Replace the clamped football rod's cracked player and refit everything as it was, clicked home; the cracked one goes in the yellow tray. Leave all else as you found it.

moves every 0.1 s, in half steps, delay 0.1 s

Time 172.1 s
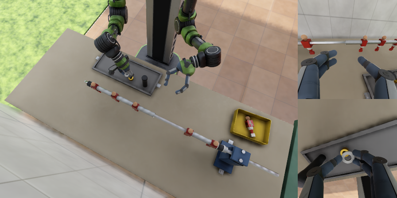C570 R466702363518598503429511570023t500480645i512520646m488519646e455682453 L531677329442534426421500562051t500535645i512466647m488466647e556686438

R363452517516546429500
R363456517517548427500
R366458517516548429500
R369460514516548429500
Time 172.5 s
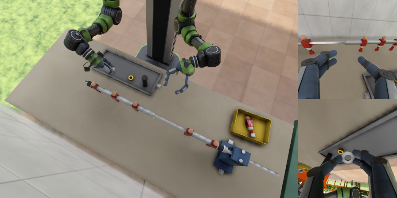C570 R445694365557582501459527587023t500480645i512520646m488519646e444681453 L531677329442534426421500562051t500535645i512466647m488466647e556686438

R377466507516548429500
R386472494516548429500
R402482479517548427500
R415488461517548427500
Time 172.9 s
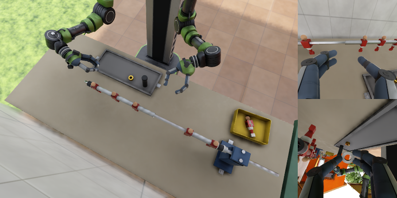C570 R426688364585552488497528596023t500480645i512520646m488519646e434678453 L531677329442534426421500562051t500535645i512466647m488466647e556686438

R430498445516548429500
R442504431516548429500
R457510426516546434500
R466512428515542440500
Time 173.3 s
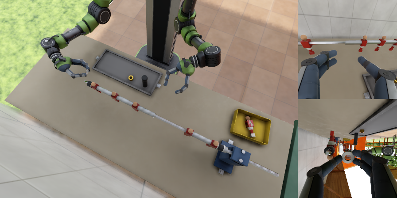C570 R415688354593517467531512594023t500480645i512520646m488519646e429676451 L531677329442534426421500562051t500535645i512466647m488466647e556686438

R480512442510532455500
R490508466
R498502486502508490500
hold
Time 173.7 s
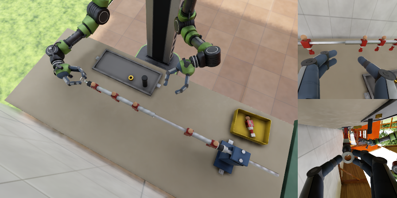C570 R412689346589500455545500589023t500480645i512520646m488519646e429675449 L531677329442534426421500562051t500535645i512466647m488466647e556686438

hold
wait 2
R512498495
R523498490501498501500
R530498486
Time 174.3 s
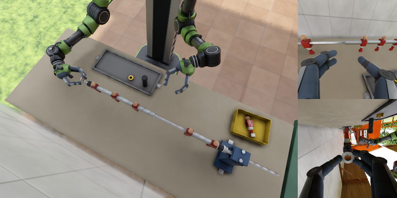C570 R413689345589500455545500589023t500480645i512520646m488519646e429676449 L531677329442534426421500562051t500535645i512466647m488466647e556686438

R530498486
R536500483
R542500481
R533500486
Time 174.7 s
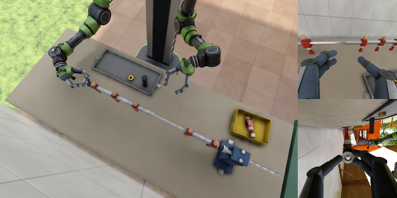C570 R419689342590501456544500590023t500480645i512520646m488519646e432676449 L531677329442534426421500562051t500535645i512466647m488466647e556686438

R520500492
hold
hold
hold
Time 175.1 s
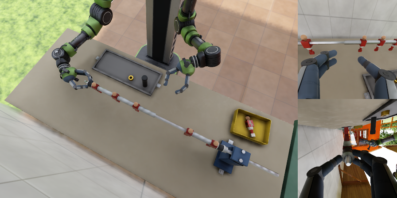C570 R422689341590501456544500590023t500480645i512520646m488519646e433676449 L531677329442534426421500562051t500535645i512466647m488466647e556686438

R503498500t500503499i500497499m500497499
Rt500500499i500499500m500499500
Rt500498500i500502500m500502500
Rt500498500i500503500m500503500
Rt500497500i500504500m500504500
R498498504t500492500i500508500m500509500
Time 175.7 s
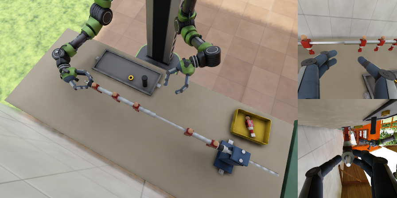C570 R422689341590501456544500590028t500477645i512523646m488521646e433676449 L531677329442534426421500562051t500535645i512466647m488466647e556686438

R472498517t500489500i500510500m500512500
R448498534499498501500t500491501i500509500
R437494555497490514500m500506500
R449490574493480528500
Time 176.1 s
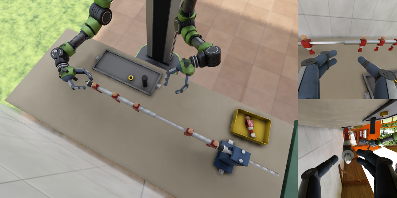C570 R417689344590501456544500590049t500467645i512532646m488532646e430676449 L531677329442534426421500562051t500535645i512466647m488466647e556686438

R481486586488470546500t500499500
R513482588486462559500
R540484582484456566500
R556488573484454569500
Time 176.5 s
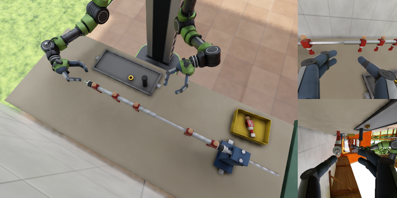C570 R414688357593523470527515595051t500465645i512534646m488534646e429676452 L531677329442534426421500562051t500535645i512466647m488466647e556686438

R571498557484452569500
R585506542484452569500
R601516521484452569500
R616524505484454569500
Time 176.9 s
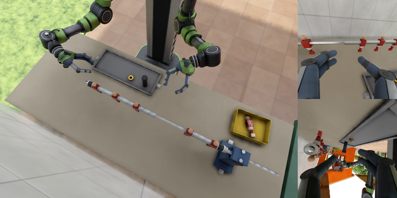C570 R426689367582557490492528596051t500465645i512534646m488534646e435679453 L531677329442534426421500562051t500535645i512466647m488466647e556686438

R626532493484454569500
R632534487483454567500
R632536487483454567500
R632536487483454567500
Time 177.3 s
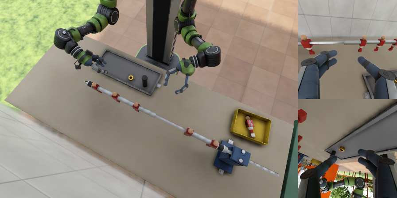C570 R446695366554584502456526586051t500465645i512534646m488534646e446681453 L531677329442534426421500562051t500535645i512466647m488466647e556686438

R634538489484454569500
R631540489484456566500
R615548492485462557500
R592552494488470546500
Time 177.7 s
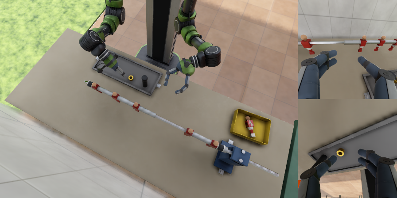C570 R466702364517598504428510569051t500465645i512534646m488534646e456682453 L531677329442534426421500562051t500535645i512466647m488466647e556686438

R557540497492480529500
R527522500
hold
hold
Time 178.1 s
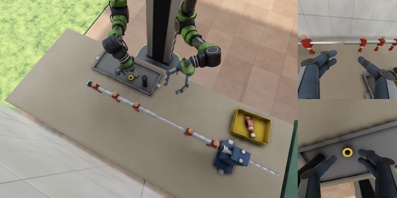C570 R476708363500600500420500560051t500465645i512534646m488534646e460682454 L531677329442534426421500562051t500535645i512466647m488466647e556686438

hold
hold
hold
hold
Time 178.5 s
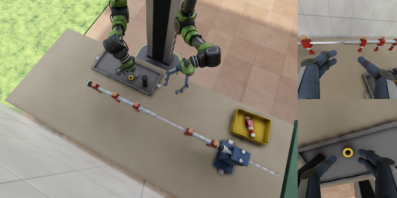C570 R476708363500600500420500560051t500465645i512534646m488534646e460682454 L531677329442534426421500562051t500535645i512466647m488466647e556686438

R499502501t500501500i500499500m500499500
R500516500t500505500i500495500m500495500
R500532500
R501540501t500505500i500495500m500495500
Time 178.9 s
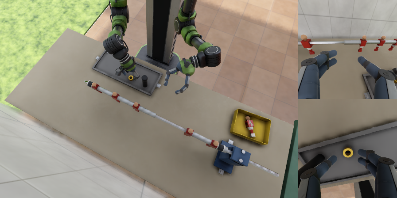C570 R476710363500600500420500560047t500468645i512532646m488531646e460683455 L531677329442534426421500562051t500535645i512466647m488466647e556686438

R501540501t500505500i500495500m500495500
R500528503t500505500i500495500m500495500
Rt500505500i500495500m500495500
Rt500505500i500496500m500495500
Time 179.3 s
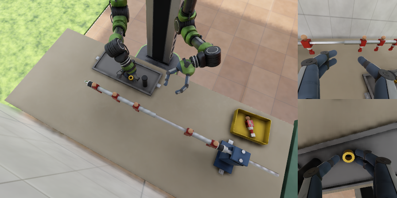C570 R476716363500600500420500560035t500474645i512526646m488525646e460683456 L531677329442534426421500562051t500535645i512466647m488466647e556686438

Rt500505500i500496500m500495500
Rt500505500i500496500m500495500
Rt500505500i500496500m500495500
Rt500505500i500495500m500495500
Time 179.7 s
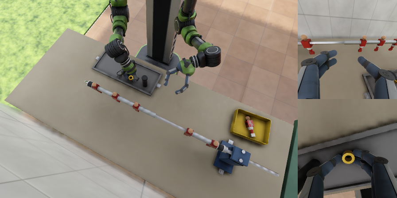C570 R476716363500600500420500560024t500480646i512521646m488520646e460683457 L531677329442534426421500562051t500535645i512466647m488466647e556686438

Rt500502499i500499499m500499499
Rt500508497i500495498m500495498
Rt500513494i500491496m500490496
Rt500514494i500489496m500489496
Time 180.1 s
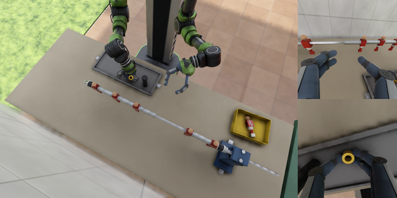C570 R476716363500600500420500560021t500482645i512520646m488519646e460683457 L531677329442534426421500562051t500535645i512466647m488466647e556686438

Ri500488497m500488496
R499488501
R491456502500504494500
R474428505503510486500
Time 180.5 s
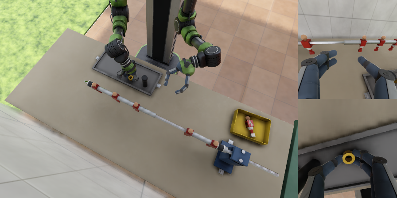C570 R476715363500600500420500560019t500483644i512520646m488519646e460683456 L531677329442534426421500562051t500535645i512466647m488466647e556686438

R435418508507522466500
R398426512512534448500
R370438516514542436500
R361446517516546429500
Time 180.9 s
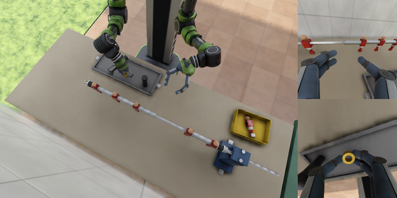C570 R465703364520598503430512571019t500483644i512520646m488518646e453682454 L531677329442534426421500562051t500535645i512466647m488466647e556686438

R360450519517546427500
R360454519517548427500
R363454517516548429500
R368458513516548429500
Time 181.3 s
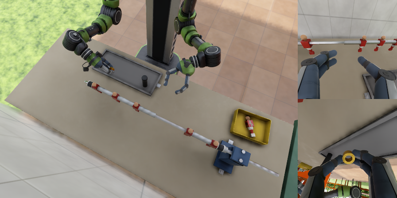C570 R443695366559581501461528588019t500483644i512520646m488518646e442680453 L531677329442534426421500562051t500535645i512466647m488466647e556686438

R378464500516548429500
R392474485517546427500
R409484466517546427500
R424494450516548429500
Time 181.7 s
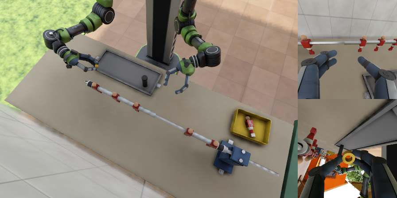C570 R424688365586550487498527596019t500483644i512520646m488518646e432678452 L531677329442534426421500562051t500535645i512466647m488466647e556686438

R439502434516548429500
R451508426516548431500
R464512425516542437500
R475512434514536450500
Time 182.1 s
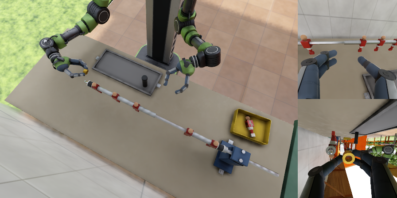C570 R413688354593514466533512594019t500483644i512520646m488518646e428675450 L531677329442534426421500562051t500535645i512466647m488466647e556686438

R488508457508522468500
hold
hold
R503498500500502500500t500511496i500488495
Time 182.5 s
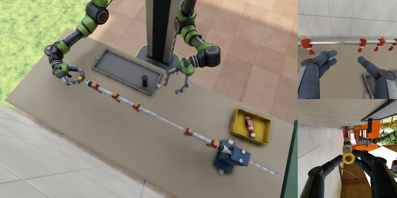C570 R410689346589499455545500589019t500483644i512520646m488518646e428675449 L531677329442534426421500562051t500535645i512466647m488466647e556686438

R501498501
hold
R503498500
R512498495499496501500
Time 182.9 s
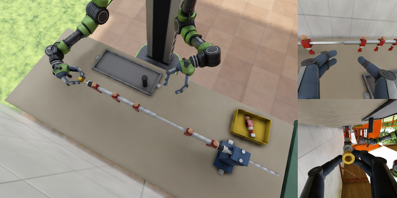C570 R411689346589499455545500589019t500482644i512519646m488518646e428675449 L531677329442534426421500562051t500535645i512466647m488466647e556686438

R522498488500494503500
R529498484
R535500485
R546500479500498500500
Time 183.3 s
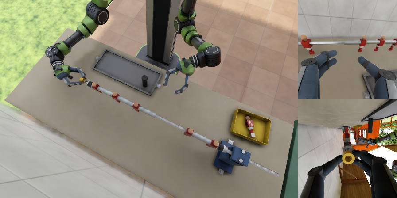C570 R414689344590500457543500590019t500482644i512519646m488518646e429675448 L531677329442534426421500562051t500535645i512466647m488466647e556686438

R558500474
R562498470
R556498473
R538498482
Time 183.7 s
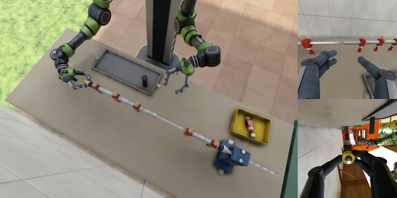C570 R423689340591500458542500591019t500482644i512519646m488518646e432676447 L531677329442534426421500562051t500535645i512466647m488466647e556686438

hold
R507500499
hold
hold
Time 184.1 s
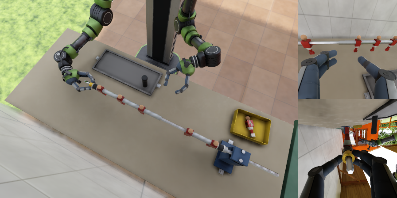C570 R426689338590500457543500590019t500482644i512519646m488518646e434676447 L531677329442534426421500562051t500535645i512466647m488466647e556686438

hold
Rt500508498i500492498m500492498
R504498502t500502499i500498499m500498499
Rt500499500i500501500m500501500
Rt500498500i500502500m500502500
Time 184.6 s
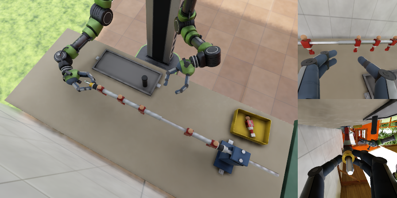C570 R426689338590500457543500590022t500481645i512520646m488519646e434676447 L531677329442534426421500562051t500535645i512466647m488466647e556686438

Rt500497500i500503500m500503500
R500498503
R490498507
R477498513t500498500m500502500
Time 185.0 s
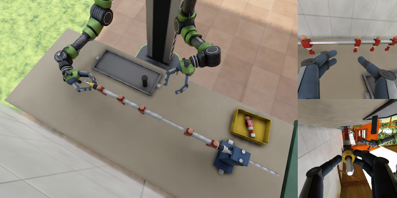C570 R426689338591500457543500591027t500478645i512523646m488521646e434676447 L531677329442534426421500562051t500535645i512466647m488466647e556686438

R471498516t500498500m500502500
R471498516
R481498512t500498500
Rt500499501
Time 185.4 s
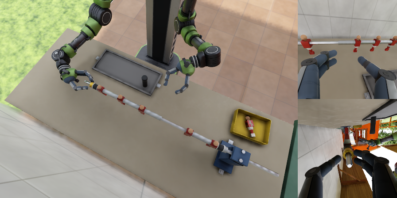C570 R422689340590500457543500590030t500476645i512523646m488523646e432676447 L531677329442534426421500562051t500535645i512466647m488466647e556686438

Ri500501501
hold
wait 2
R500500503515504484500t500506500i500494500m500496501
R500500503533508467500
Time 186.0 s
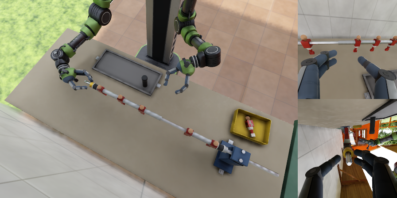C570 R421689341590499457543498590030t500477646i512523647m488523646e432676447 L531677329442534426421500562051t500535645i512466647m488466647e556686438

R501502504549510450500t500506500i500494500m500495500
R501500504556512440500t500505500i500494500m500494500
R501500504562514435500t500508497i500494498m500493498
R500500503565514432500t500502500i500497500m500497500
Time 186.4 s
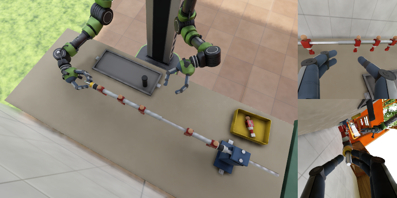C570 R421689341585486449541458581014t500485645i512516647m488516647e434678451 L531677329442534426421500562051t500535645i512466647m488466647e556686438

R501500504565514432500
R501500504565514432500
R501500504565514432500
R501498504564512433500
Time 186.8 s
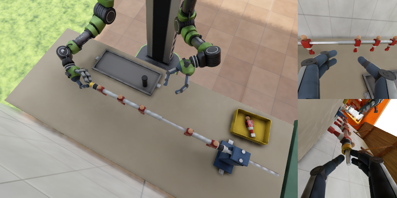C570 R421689341573477436523419555014t500484646i512515647m488515647e438680454 L531677329442534426421500562051t500535645i512466647m488466647e556686438

R507498502559512440500
R516498496549510450500
R532498487531506469500
R549498477
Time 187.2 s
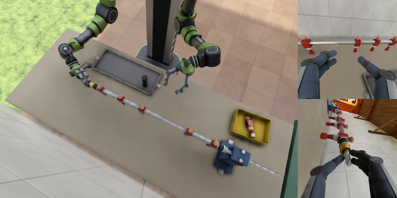C570 R423689340561477424498404527014t500484646i512515647m488515647e440681456 L531677329442534426421500562051t500535645i512466647m488466647e556686438

R567498466506500495500
R581498458
R588498457
R587498459
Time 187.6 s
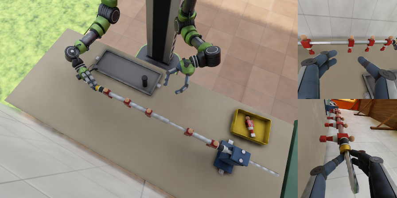C570 R435689334561478424496403525014t500484646i512515647m488515647e444681455 L531677329442534426421500562051t500535645i512466647m488466647e556686438

R574498465
R555498474
R533498486t500499500
hold
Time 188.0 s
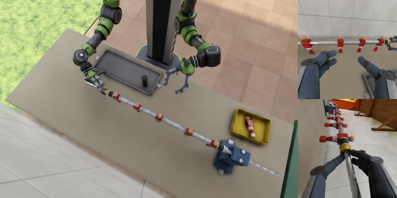C570 R445689329561478424496403525014t500484646i512515647m488515647e446682454 L531677329442534426421500562051t500535645i512466647m488466647e556686438

Rt500499499i500500499
hold
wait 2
R507498499t500503501i500496501m500495500
R514498495
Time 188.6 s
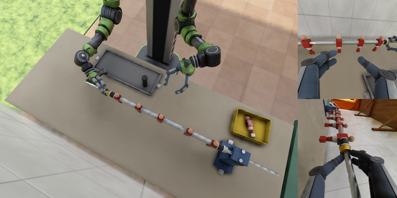C570 R446689328561478424496403525014t500484645i512515646m488515647e447682454 L531677329442534426421500562051t500535645i512466647m488466647e556686438

R520498492t500504500i500495500m500494499
R523500490t500499500i500493500m500494500
R525498488i500497499m500495500
R525500488i500498499m500495500
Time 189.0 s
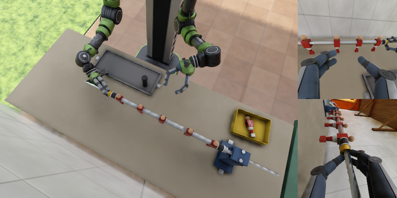C570 R448689327561478424496403525009t500484646i512513648m488508647e447681453 L531677329442534426421500562051t500535645i512466647m488466647e556686438

R525500488t500505499i500495498m500499499
R523500490t500509497i500491497m500497498
R525498488t500512496i500488496m500495497
R529498487t500511495
